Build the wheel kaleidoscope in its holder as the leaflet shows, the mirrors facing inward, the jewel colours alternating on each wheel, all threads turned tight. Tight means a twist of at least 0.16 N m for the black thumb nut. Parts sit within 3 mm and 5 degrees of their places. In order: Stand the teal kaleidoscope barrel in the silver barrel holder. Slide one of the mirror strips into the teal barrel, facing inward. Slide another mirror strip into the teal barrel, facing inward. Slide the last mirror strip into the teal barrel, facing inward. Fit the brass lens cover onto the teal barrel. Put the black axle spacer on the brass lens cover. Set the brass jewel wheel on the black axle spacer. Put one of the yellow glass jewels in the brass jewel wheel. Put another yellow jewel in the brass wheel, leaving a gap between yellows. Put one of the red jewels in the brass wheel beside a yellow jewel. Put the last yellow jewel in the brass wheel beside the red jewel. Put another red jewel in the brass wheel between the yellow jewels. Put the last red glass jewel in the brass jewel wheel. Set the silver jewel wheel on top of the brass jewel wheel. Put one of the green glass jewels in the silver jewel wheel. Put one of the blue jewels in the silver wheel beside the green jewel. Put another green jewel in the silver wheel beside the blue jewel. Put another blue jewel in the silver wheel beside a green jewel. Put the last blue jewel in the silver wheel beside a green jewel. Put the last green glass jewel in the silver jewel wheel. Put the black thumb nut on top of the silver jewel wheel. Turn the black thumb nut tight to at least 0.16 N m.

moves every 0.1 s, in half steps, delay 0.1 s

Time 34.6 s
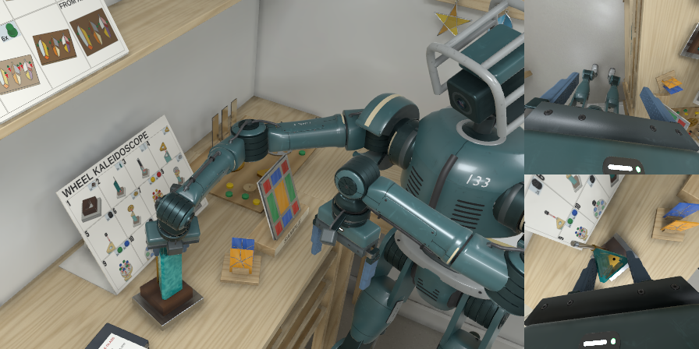C536 R464740500488590541597501526051e508691542 L553704453501600500431500573110e614665412

hold
R500506500
R500514500
R498520500
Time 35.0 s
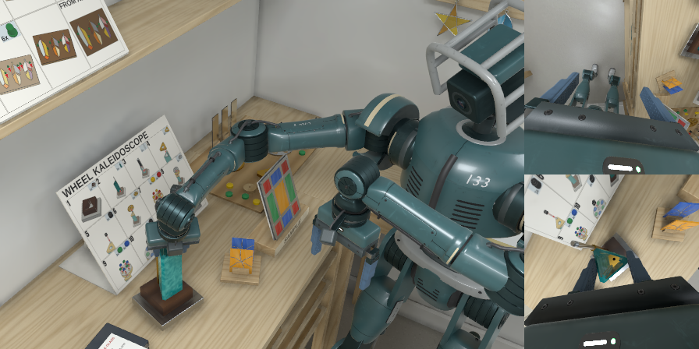C536 R465741500488590541597501526051e508692542 L553704453501600500431501573110e614665412

R499522498
R500520498
R500516500500500500511
R500508500
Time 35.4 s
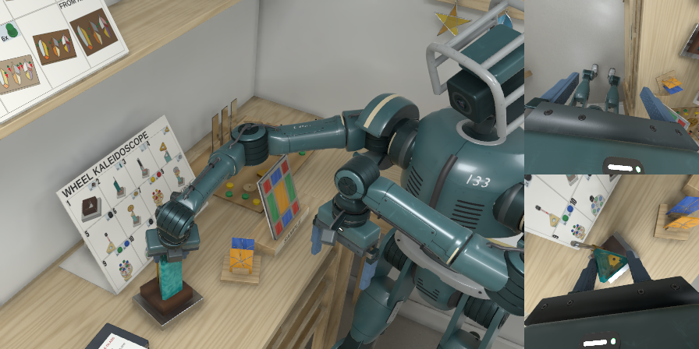C536 R464746500488590542597501526051e508694542 L553704453501600500431501573110e614665412

hold
hold
hold
hold
R500484500
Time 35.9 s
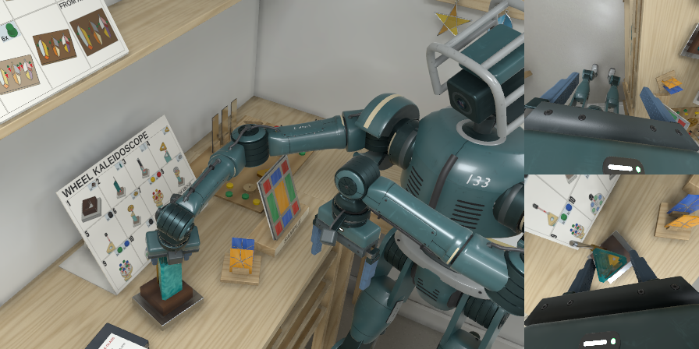C536 R464747500488590541597501526062e508694541 L553704453501600500431500573110e614665412

R500464500
R500432500
R499408506500498500462e496452509
R495408530496488499500e492440541
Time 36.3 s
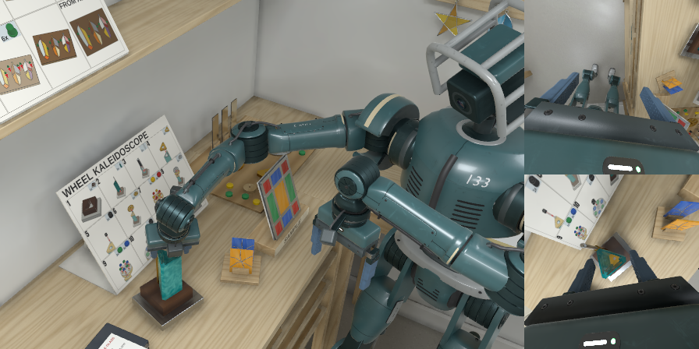C536 R464739500488590541597501526062e508691542 L553704453501600500431501573110e614665412

R487424559494474499500
R482460588491460496500
R478488606489450493500
R480500614490448491500
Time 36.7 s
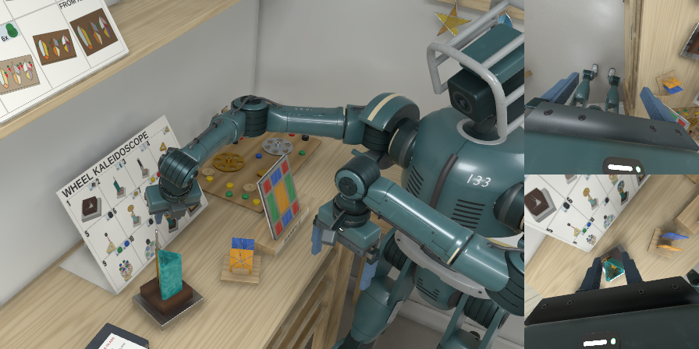C536 R462723512482592534590502544031e507682558 L553704453501600500431500573110e614665412

R484502614490446489500
R490504615492446490500
R496504616492450490500
R504504616493456488500
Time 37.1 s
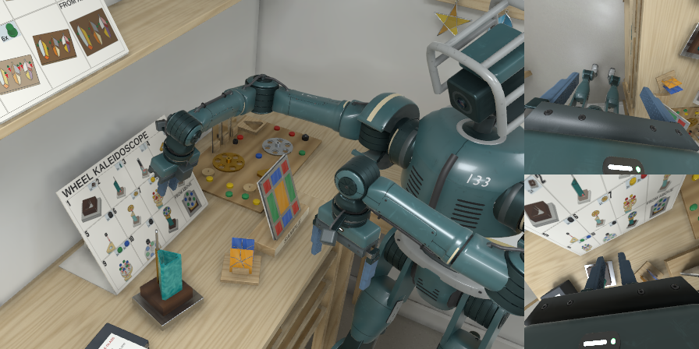C536 R459724537477596518565502576024e515683586 L553704453501600500431500573110e614665412

R512506616495462488500
R517506615497464489500
R520506616499464489500
R524506617499464489500e562500557
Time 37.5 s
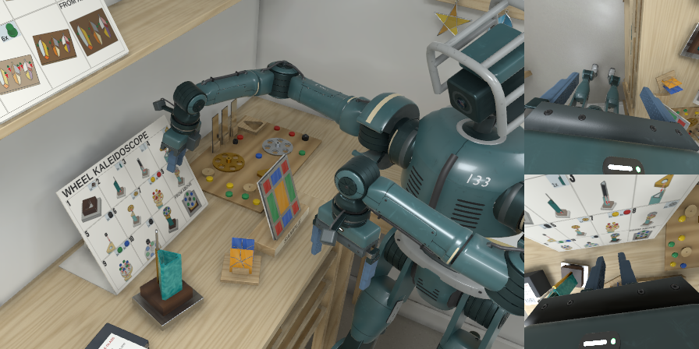C536 R461725563481598506539502592024e529682606 L553704453501600500431500573110e614665412

R524504617499464489500e558504549
R522504617500464490500e552506538
R522504617500464492500e548504532
R524506619501466494500
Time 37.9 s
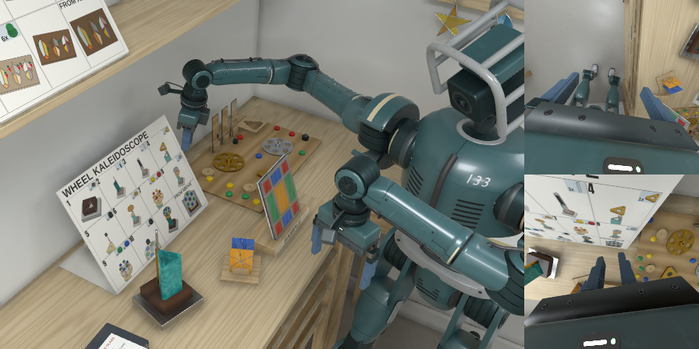C536 R467726588487599500512502599024e542683616 L553704453500600500431500573110e614665412

R524506617501466494500
R522510617502464492500
R522514617502460490500
R525520615506450485500
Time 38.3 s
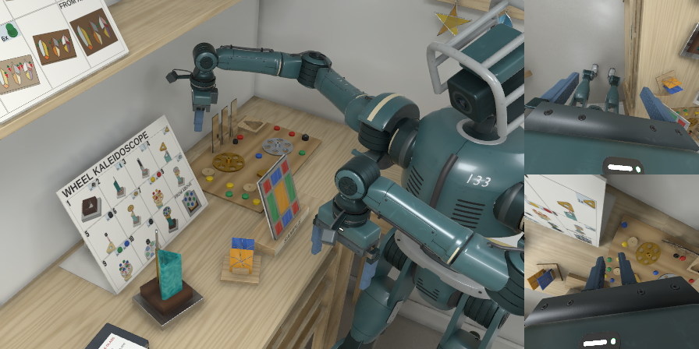C536 R472728615491600497486502599024e551683621 L553704453501600500431500573110e614665412

R525524615511440480500
R523530615514434479500
R525534615516432479500
R522534611517436482500
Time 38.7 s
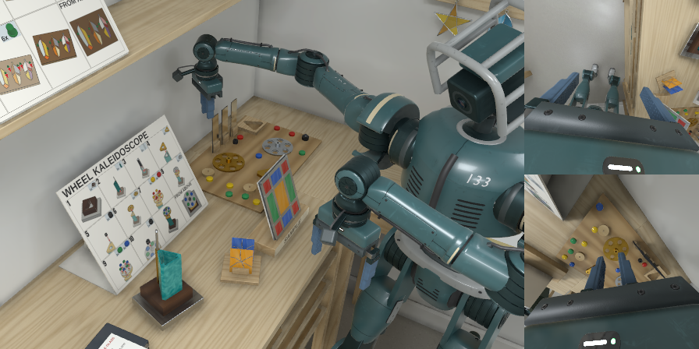C536 R478733640504600502446501584024e548681619 L553704453501600500431500573110e614665412

R518532603518442486500
R513530581515454489500
R507528553512468493500
R501526527507482498500
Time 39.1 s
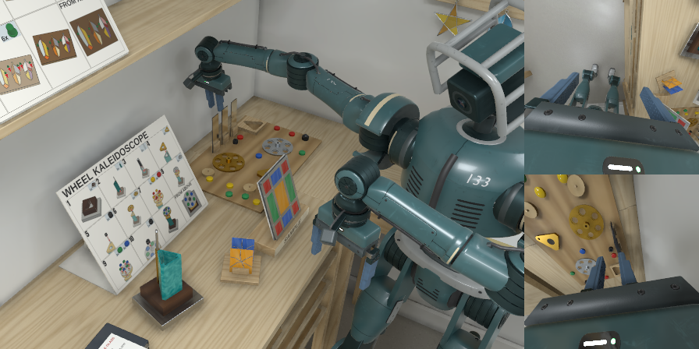C536 R483740662511598516417500555024e542682616 L553704453501600500431500573110e614665412

R500522508
hold
R498504500
hold
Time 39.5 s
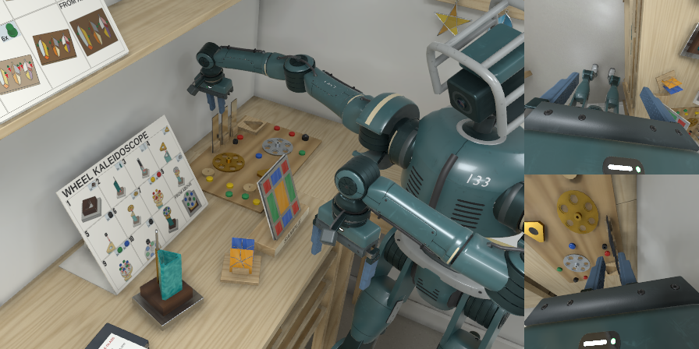C536 R483745666510597520413499548024e541683615 L553704453501600500431500573110e614665412

hold
hold
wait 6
R498512500
R496522501
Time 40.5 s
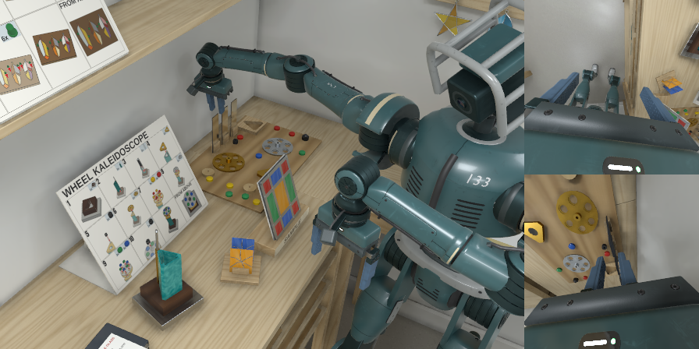C536 R483745666510597520413499549024e541683615 L553704453501600500431500573110e614665412

R496524501
R498520500
R500512500
R500506500
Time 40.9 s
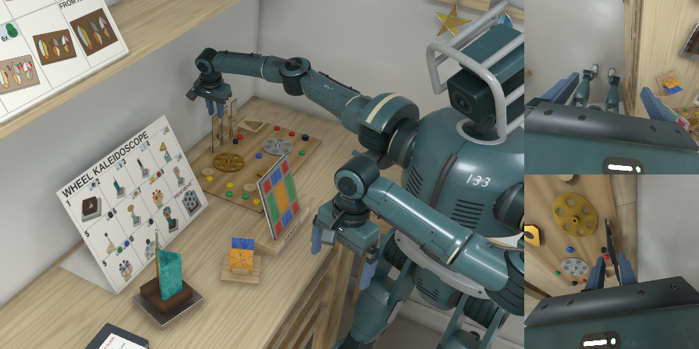C536 R483750666510597520413499549024e538685614 L553704453501600500431500573110e614665412

hold
hold
R500500500500500500476
hold
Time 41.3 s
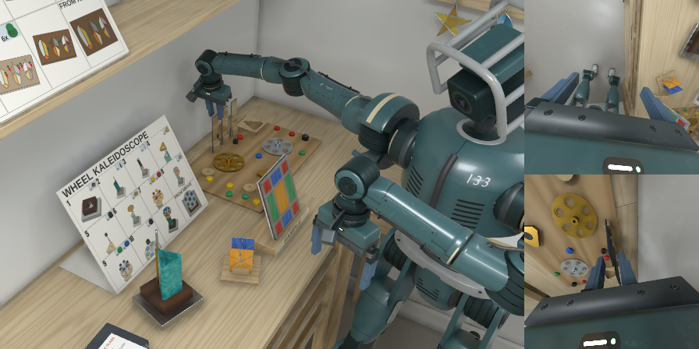C536 R482751666510597520413499549024e538685613 L553704453501600500431500573110e614665412

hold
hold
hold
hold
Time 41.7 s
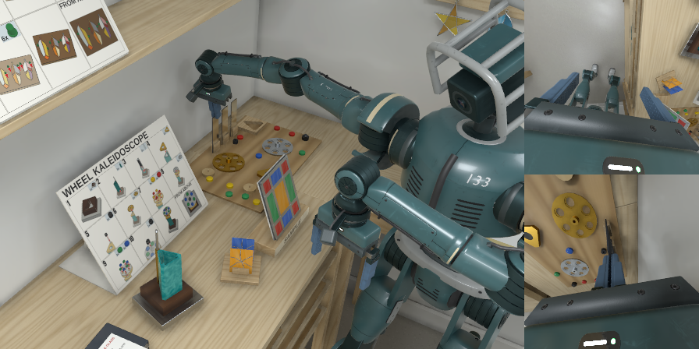C536 R482751666510597520413499549002e538685613 L553704453501600500431500573110e614665412

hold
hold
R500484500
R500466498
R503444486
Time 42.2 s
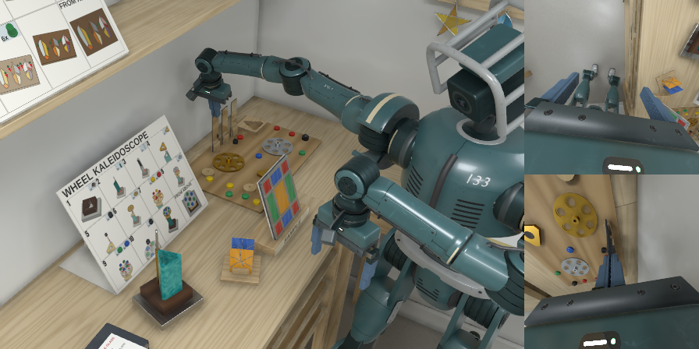C536 R482748666510597520413499549002e538684614 L553704453501600500431501573110e614665412

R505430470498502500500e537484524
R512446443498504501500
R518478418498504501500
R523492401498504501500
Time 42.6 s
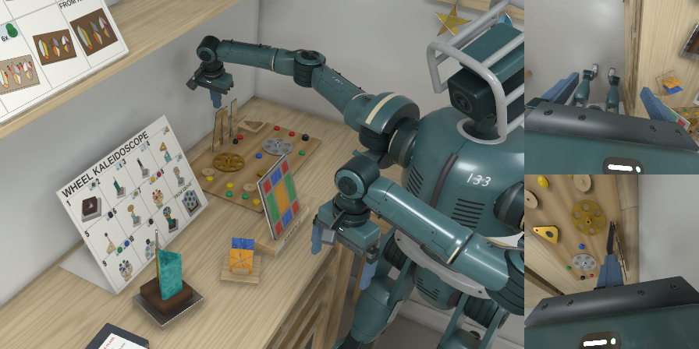C536 R484736656510598519413499550000e547681619 L553704453501600500431501573110e614665412

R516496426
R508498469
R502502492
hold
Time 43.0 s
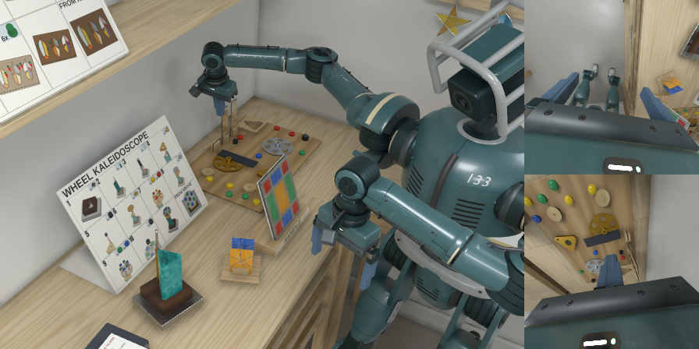C536 R487735644510598519414499551000e555680623 L553704453501600500431501573110e614665412

hold
hold
R506506500498508501540
R513514499495520505540
R521526499489536510540
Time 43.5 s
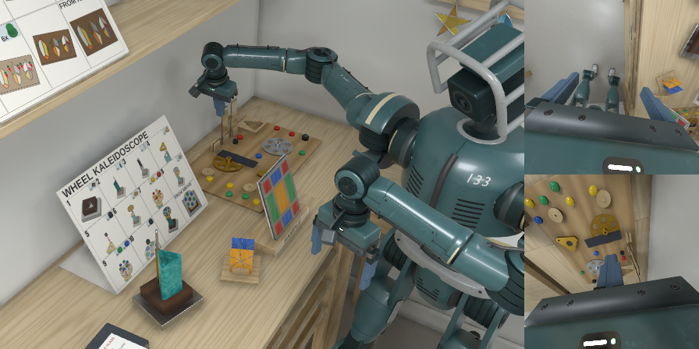C536 R487736644510598517415499553002e555680623 L553704453501600500431500573110e614665412

R527534499484548513540
R529538499484554515533
R531540499485556517500
R531540499487556519500
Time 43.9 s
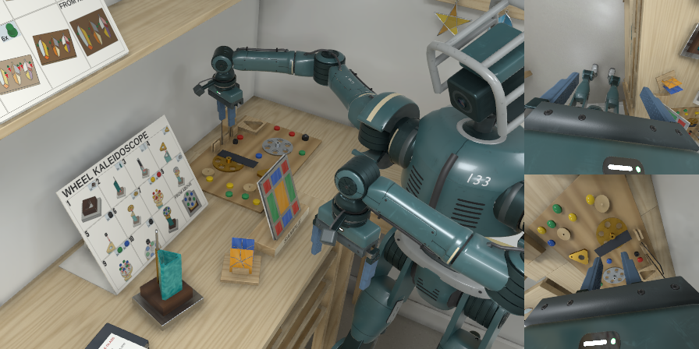C536 R493743644505600505438500578038e562683626 L553704453501600500431500573110e614665412

R529538501489556520500e561534511
R526538502493556521500
R526538502495556521500
R526536504497558522500
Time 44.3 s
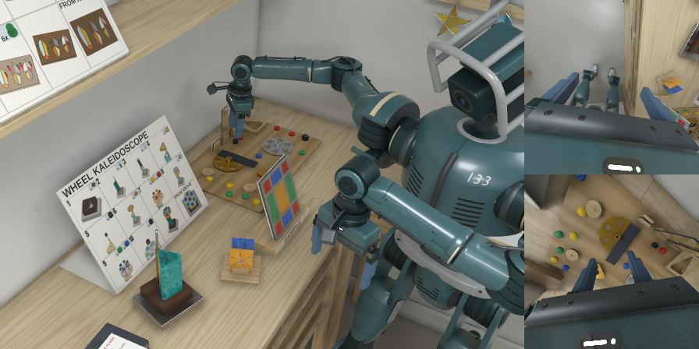C536 R499752644491600497476500597053e576689628 L553704453501600500431500573110e614664412

R523532506499556522500
R517526506501552523500
R513526505501546519500
R518534502501534513500e534508496
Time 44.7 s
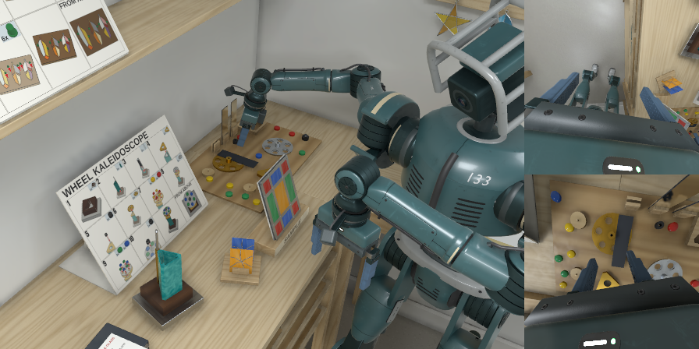C536 R504759645474597504519501598053e590694628 L553704453501600500431501573110e614664412

R522544503502524507500e521494499
R523550506503520505500e508482502
R522552503501520504500e503474503
R516542502501518504500e495482503
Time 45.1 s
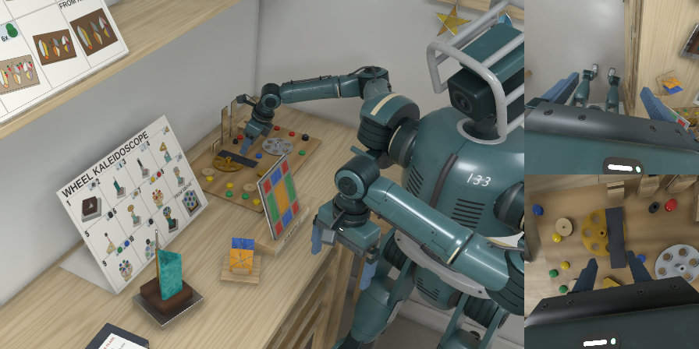C536 R508769645470595512540502592053e595694627 L553704453501600500431500573110e614665412

R510526500501512502500e498488501
R506512501e496496501
Re500500500
hold
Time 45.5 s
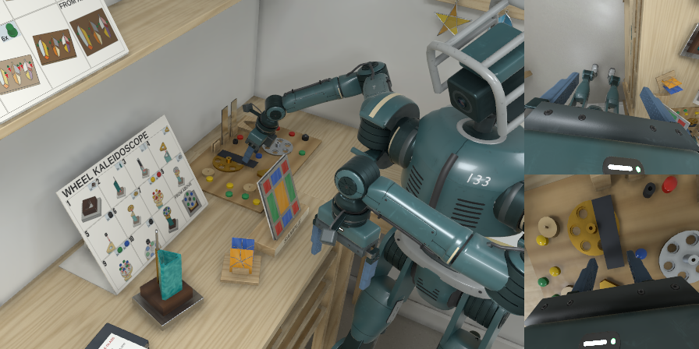C536 R511775646469594515548502587053e594691628 L553704453501600500431500573110e614665412

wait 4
R500498502
hold
R500500502
hold
